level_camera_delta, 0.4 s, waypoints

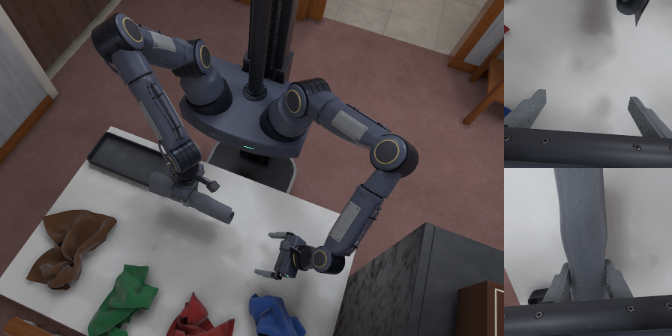R -142 1019 440, -3 100 -7, -41 -7 -91, 41. L 93 1084 285, -66 71 26, 36 0 93, 110. Base. Camera 1940, 4 88 47, 100 -5 0

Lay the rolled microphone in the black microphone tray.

R369499592500497500490 L500500500 B500500500
